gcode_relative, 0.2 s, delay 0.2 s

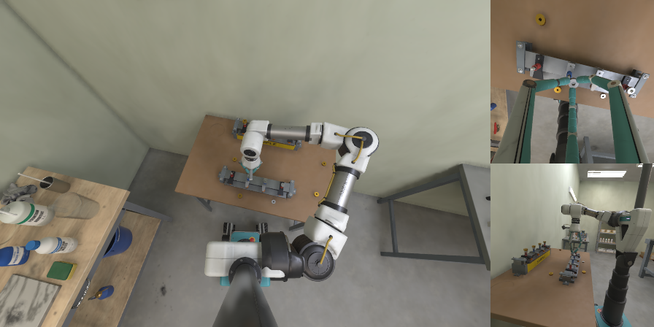R 403 -24 148, 0 0 -100, -48 -88 0, 16, tips 0 -12 199, 13 9 200, -13 8 199. Base. Camera 59 -5 1026, 41 1 -91, 2 -100 0

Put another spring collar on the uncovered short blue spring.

G91 G1 X0.0 Y-0.4 Z0.0 A0.0 B0.0 C0.0 S1.0
M100 (thumb) 0.0 -1.3 0.3
M100 (index) 1.1 -0.1 0.0
M100 (middle) 1.8 1.0 -0.5
